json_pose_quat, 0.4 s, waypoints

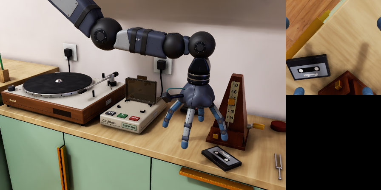R 517 75 76, 0 0 -100, 0 100 0, 150, tips 0 -89 145, 88 0 145, 0 89 145, -89 0 145. Base. Camera 678 -626 460, -40 84 -36, 90 43 1
{"arm": {"position": [0.517, 0.075, 0.076], "rotation": [0.000, 0.000, 1.000, 0.000], "gripper": 0.150, "thumb": [0.000, -0.089, 0.145], "index": [0.088, 0.000, 0.145], "middle": [0.000, 0.089, 0.145], "ring": [-0.089, 0.000, 0.145]}, "base": [0.000, 0.000, 0.000]}

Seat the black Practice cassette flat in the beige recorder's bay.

{"arm": {"position": [0.517, 0.075, 0.069], "index": [0.089, 0.000, 0.145], "middle": [0.000, 0.089, 0.146]}}
